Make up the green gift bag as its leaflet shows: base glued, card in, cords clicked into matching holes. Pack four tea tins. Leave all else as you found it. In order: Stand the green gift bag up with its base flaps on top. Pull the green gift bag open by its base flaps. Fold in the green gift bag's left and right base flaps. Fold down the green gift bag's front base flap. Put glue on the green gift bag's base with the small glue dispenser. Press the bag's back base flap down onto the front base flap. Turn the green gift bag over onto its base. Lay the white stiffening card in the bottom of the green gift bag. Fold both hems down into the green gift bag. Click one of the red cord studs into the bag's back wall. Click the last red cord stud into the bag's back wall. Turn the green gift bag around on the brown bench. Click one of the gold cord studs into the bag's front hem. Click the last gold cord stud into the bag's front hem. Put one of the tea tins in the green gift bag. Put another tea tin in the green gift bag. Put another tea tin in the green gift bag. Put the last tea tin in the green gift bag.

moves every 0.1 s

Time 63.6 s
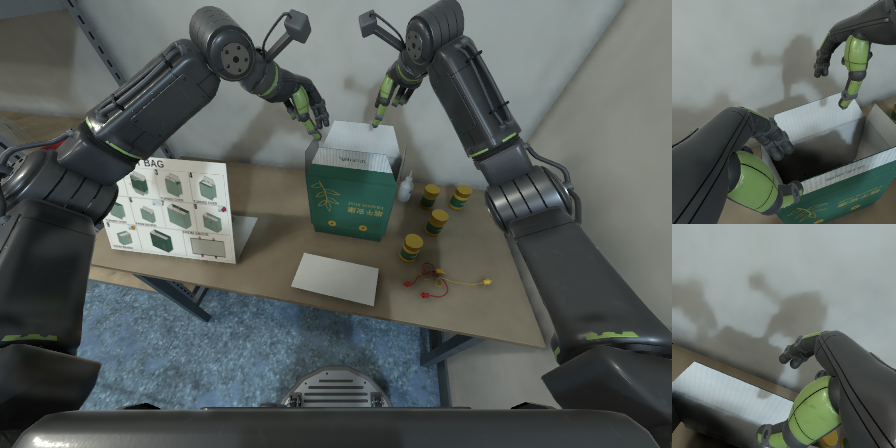C550 R531561397473595515524492597073t515504624i524591625m506594625r490540566l479539560e578561315 L494559373544590498482507402031t515476625i524430625m506430625r490460566l479461560e412550309 E500550

R511499490500499505500t500515500i500488500m500488500 L492500506499501497500
R511499490500500505500t500514500i500488500m500488500 L493500505499500497500
R510499490500500504500t500511500i500488500m500488500 L493500506499500498500
R510499490500499504500t500507500i500493500m500488500 L492500506499500498500
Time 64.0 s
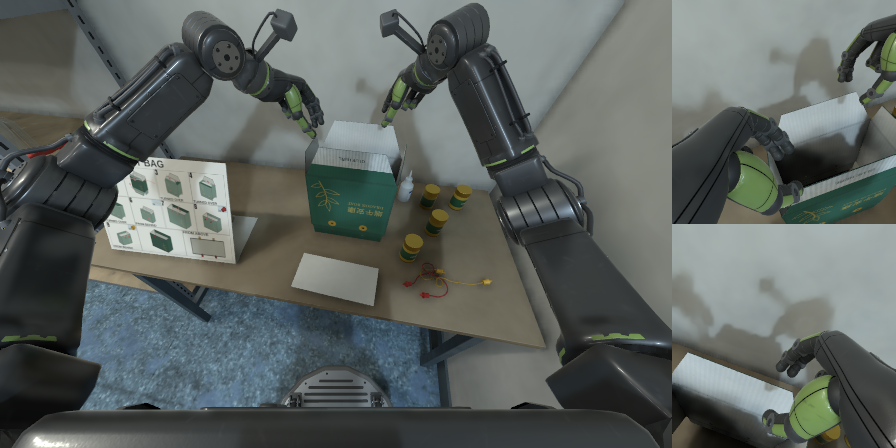C550 R536561393466593515524493597043t515520624i524576625m506579625r490540566l479539560e584565313 L491559376548588496482505402031t515476625i524430625m506430625r490460566l479461560e411551308 E500550

R511499491500499505500t500501500i500495500m500495500 L492500506499500497500
R511499491500499505500t500502500i500497500m500495500 L493500505499501497500
R511499491500499504500t500506499i500495499m500497499r500500499l500500499 L493500505499501498500
R510499491500499504500t500502500i500498500m500497500r500501500l500501500 L493500505499500498500
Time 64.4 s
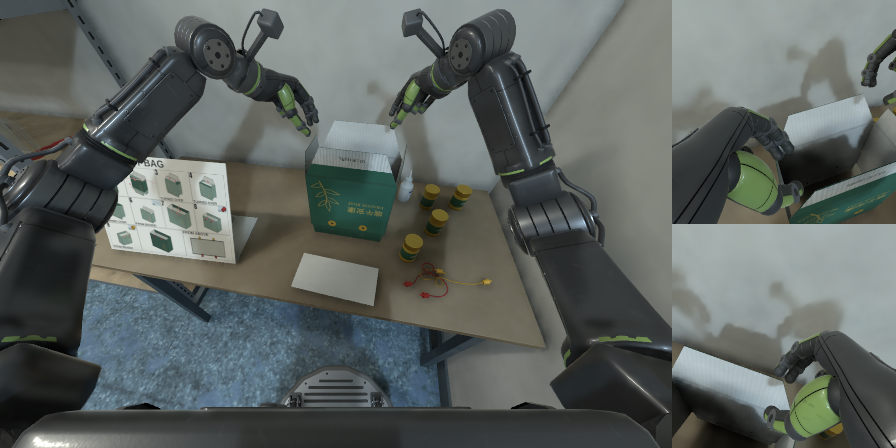C550 R540561389460590514523495597032t515524624i524570625m506571625r490540566l479539560e589568310 L488559379551586494481504402031t515476625i524430625m506430625r490460566l479461560e410553308 E500550

R510499490500500504500t500509498i500495499m500496499r500501499l500500499 L493500506499500497500
R510499490500500505500t500498501i500501501m500500501r500500501l500500501 L493500506499500497500
R510500491500499505500 L492500505499500498500
R510499491500499504500t500495501 L493500505498501498500e500500499
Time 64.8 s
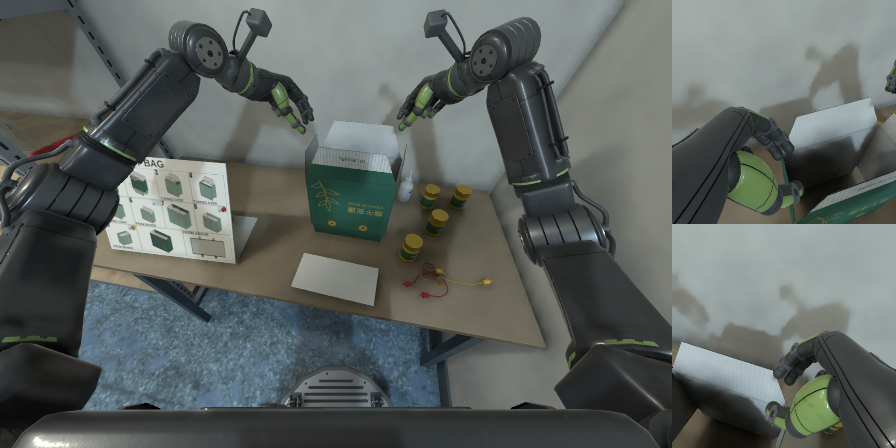C550 R544561386453587514523496597028t515526624i524569626m506569625r490540566l479539560e593572307 L485560382554584492481503402031t515476625i524430625m506430625r490460566l479461560e410554308 E500550

R511499491500499504500i500501500 L493501505498501498500e502499501
R510499490500499505500 L493500506499500498500e502500501
R510500490500500504500 L493500506499500497500
R510500490500499504500 L492500505499500497500
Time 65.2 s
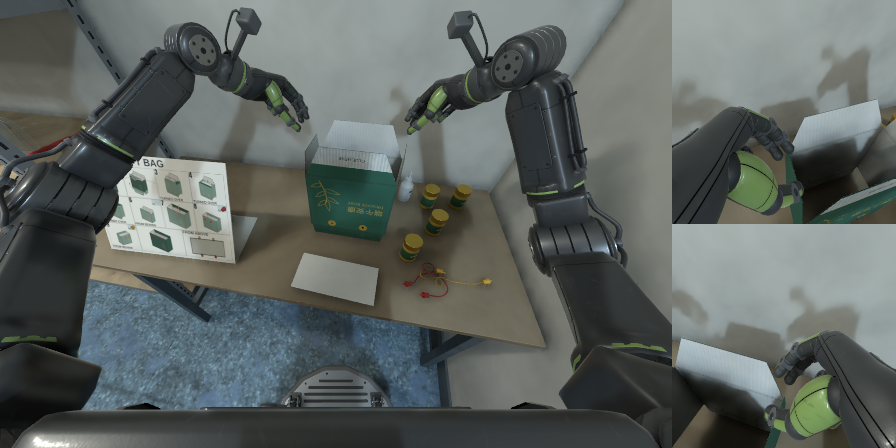C550 R549560382448584514522497598031t515524625i524570626m506570626r490540567l479539560e598574303 L481560385557581490480502402031t515476625i524430625m506430625r490460566l479461560e410553308 E500550

R511499491500499505500 L492500505499500497500
R510499491500499505500 L493501506499500498500
R510499491500499504500 L493500506499501498500
R510499491500500504500 L493500505499501498500
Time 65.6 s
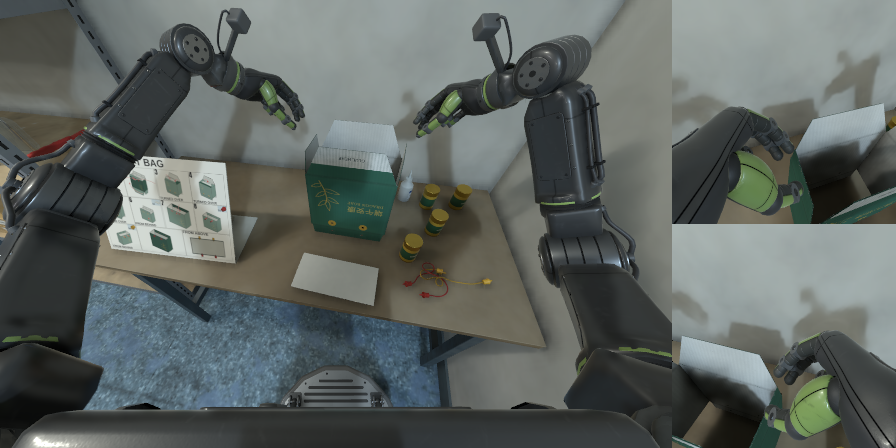C550 R553560378442580514521499598031t515524625i524570626m506570626r490540567l479539560e602577300 L478560388560579488480501402031t515476625i524430625m506430625r490460566l479461560e411554308 E500550

R510499490500500504500 L493500505499500497500
R510499491500499504500 L493500505499500497500
R505499494500499503500 L495500502
hold
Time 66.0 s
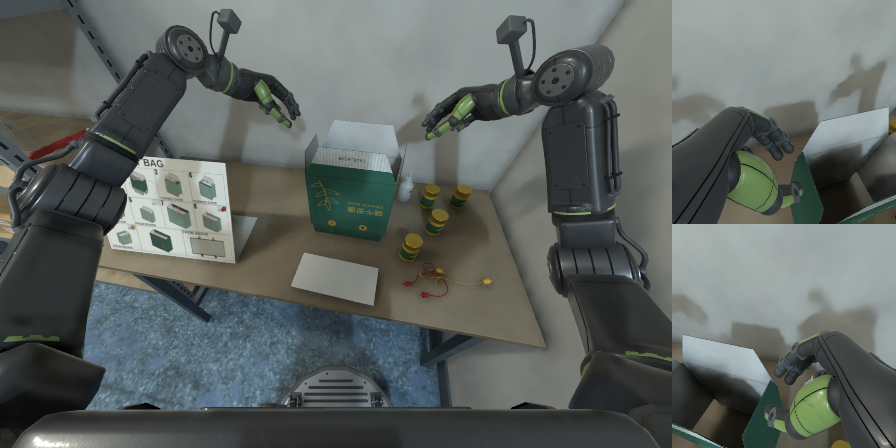C550 R557560375437577513520500598031t515524625i524570626m506570626r490540567l479539560e605580296 L476561390563577487479500402031t515476625i524430625m506430625r490460566l479461560e412555309 E500550

hold
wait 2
L500498499
R499502499 L501501499
R496516500500503500500 L506515501500503500500
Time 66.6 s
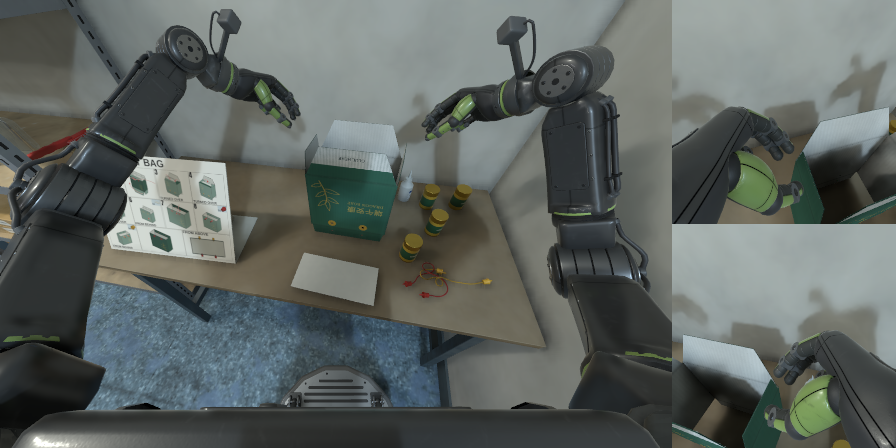C550 R557561375437577513520500598031t515524625i524570626m506570626r490540567l479539560e605580296 L476561391563577487479500402031t515476625i524430625m506430625r490460566l479461560e412555309 E500550

R493530500500505500500 L511529503500505500500
R492530501500504502500 L511529502499503498500
R493524501501502504500 L509523500499501496500
R493519500502500504500 L506520497500500496500
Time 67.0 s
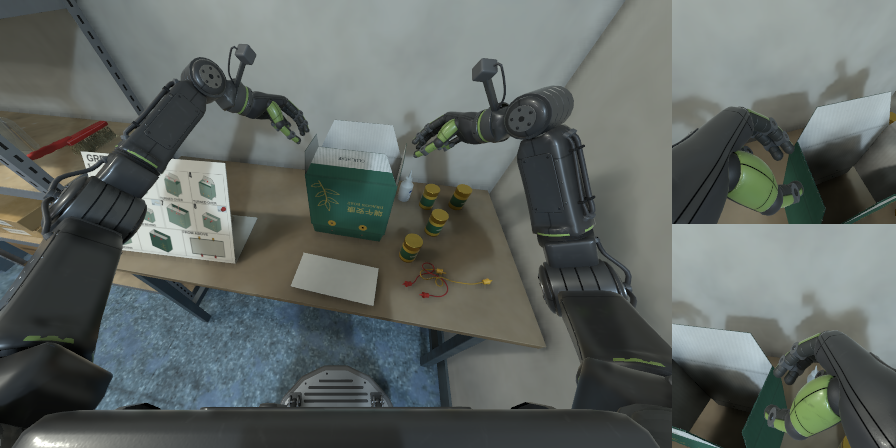C550 R554573376436575517526500597031t515524625i524570626m506570626r490540567l479539560e604588292 L480573392564575483475500403031t515476625i524430625m506430625r490460566l479461560e415562309 E500550

R493518500501500504500 L506518496500500496500
R494511500 L505511497
R494503501500500500500 L506503497
R489498502499500496500 L510498495502500503500
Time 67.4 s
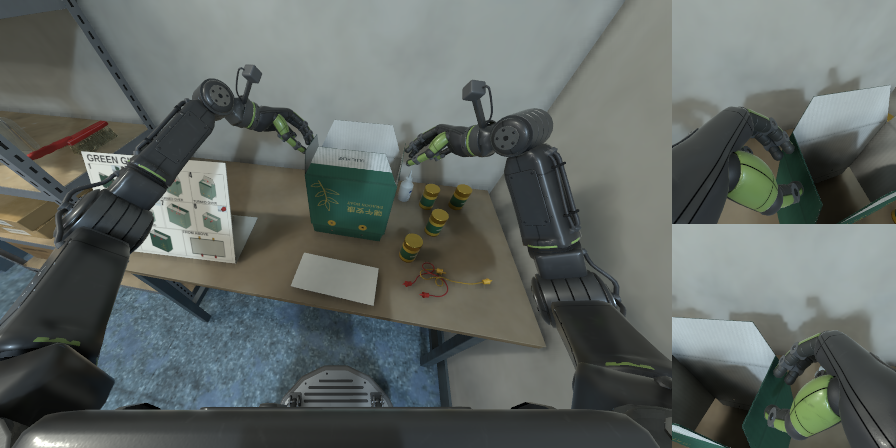C550 R551578377433572517525500597031t515524625i524570626m506570626r490540567l479539560e603592290 L483578391567572483475500403031t515476625i524431625m506430625r490460566l479461560e415566309 E500550

R483497504496500493500 L516497493504500507500
R479499505495500490500 L519499493505500510500e504490503
R479503505494499488500 L520503493506500512500i500499501
R481507505493499486500 L519506493507499514500
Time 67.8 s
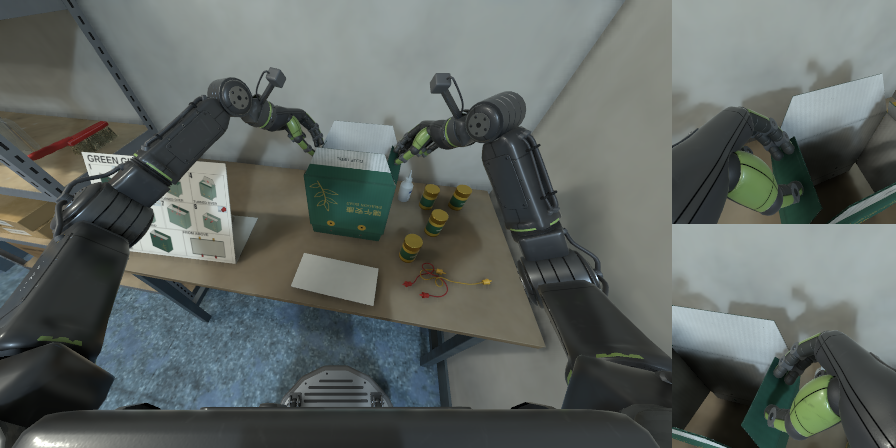C550 R544580379444582511525504597031t515524625i523570626m506570626r490540567l479539560e597587298 L490579389556582488475504403031t514476625i523431625m506430625r490460566l479461560e416563310 E500550

R483510504493499484500 L517510492507499516500
R486511503493499483500 L514511494508499517500t501500500
R489513502493499483500 L511513495508499517500
R492515501495499484500 L507514496506499515500t501500499
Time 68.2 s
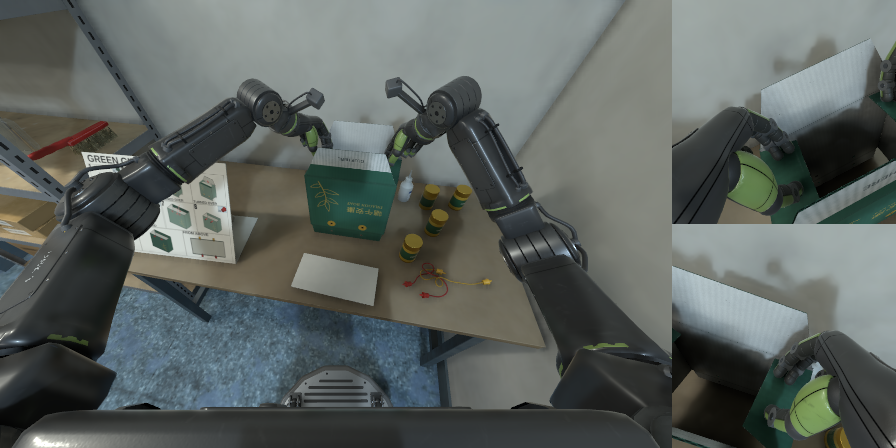C550 R538586381466594501526508596031t515524625i524570626m506569625r490540567l479539560e589580306 L496585387534594499475508404032t514476625i523430626m506430625r490460566l479461560e420560312 E500550

R495515500496498487500 L504515497504499513500t501500499
R499514499497499490500m501501500 L501514499503499510500
R501512498498499493500 L500512499502499508500
R501507498499500496500 L499508499m501500501
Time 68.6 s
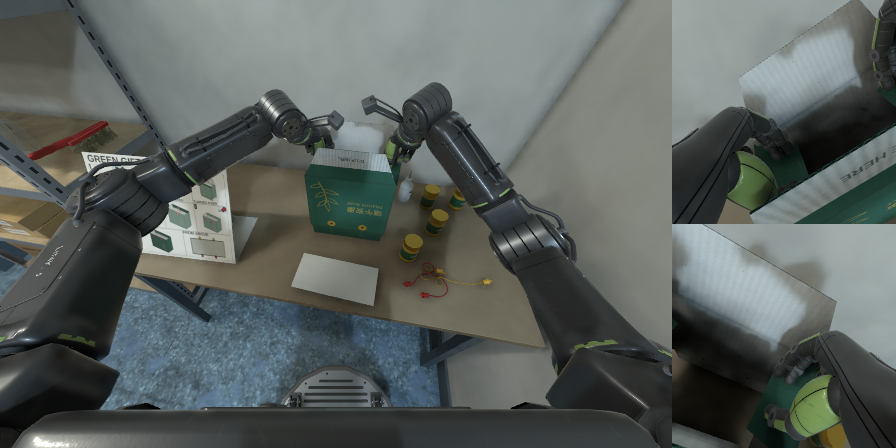C550 R538592381482598496525509596031t515524624i524570626m507569625r490540567l479539560e586579308 L496592387518598504475509404032t515476624i523430626m506430624r490460566l479461560e423560313 E500550

R501500499500500499500 L499500499
R499486500501500504500 L500486499499500495500t500500501
R499472500503501509500 L501472499498501491500e497491500
R506463496505501510500m499501500 L493463501496501491500
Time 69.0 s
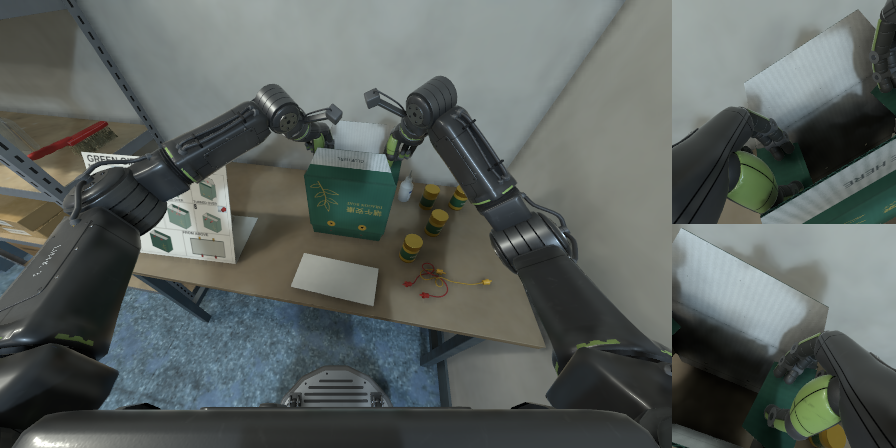C550 R537587381476597497525509596031t515524624i524570626m507570625r490540567l479539560e586578308 L497587387524597502475509404032t515476624i523430626m507430625r490460566l479461560e422558313 E500550

R516459493506501508500m499500500 L484458503494501492500
R519456492506500506500e516486498 L480456505494500494500
R518459493505500504500e514484499 L482460505495500496500
R511475496503500502500 L490475502497500498500
